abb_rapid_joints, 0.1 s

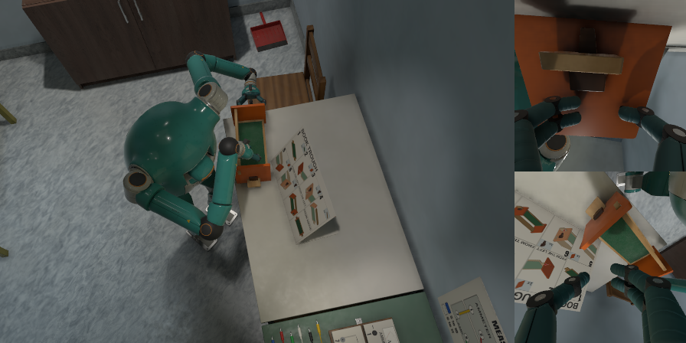R joints 106 18 -43 113 86 -95 -67, 298 160 289, -1 46 -89, -100 0 1, 29, tips 0 -24 145, 12 22 146, -12 23 147. L joints -47 31 30 98 -20 94 -32, 86 408 98, 66 -74 11, 75 66 -1, 46, tips 0 32 129, 12 -32 130, -12 -32 131. Torso joints 430. Base. Camera 885 -412 1827, -30 30 -90, 79 62 -6
T_ROB_R: MoveAbsJ [105.5,18.1,-43.3,112.6,85.8,-94.8,-66.6], vmax, fine, tool0;
T_ROB_R: g_MoveTo 29.3;
T_ROB_R: Set_thumb [0.0,-23.7,144.9];
T_ROB_R: Set_index [11.5,22.4,146.2];
T_ROB_R: Set_middle [-11.5,23.1,146.9];
T_ROB_L: MoveAbsJ [-46.9,31.4,30.4,97.9,-20.4,93.9,-31.8], vmax, fine, tool0;
T_ROB_L: g_MoveTo 46.4;
T_ROB_L: Set_thumb [0.0,31.7,129.4];
T_ROB_L: Set_index [11.5,-32.0,130.2];
T_ROB_L: Set_middle [-11.5,-31.7,130.6];
Set_torso [430.1];
Set_base [0.0,0.0,0.0];

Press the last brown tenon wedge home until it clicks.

T_ROB_R: g_MoveTo 29.1;
T_ROB_R: Set_thumb [0.0,-23.8,144.9];
T_ROB_R: Set_index [11.5,22.5,146.1];
T_ROB_R: Set_middle [-11.5,23.0,147.0];
T_ROB_L: MoveAbsJ [-45.4,32.7,30.8,96.9,-19.7,93.3,-30.9], vmax, fine, tool0;
T_ROB_L: g_MoveTo 46.5;
T_ROB_L: Set_thumb [0.0,32.5,129.4];
T_ROB_L: Set_index [11.5,-31.5,130.2];
T_ROB_L: Set_middle [-11.5,-31.8,130.4];
Set_base [0.1,-0.1,0.0];
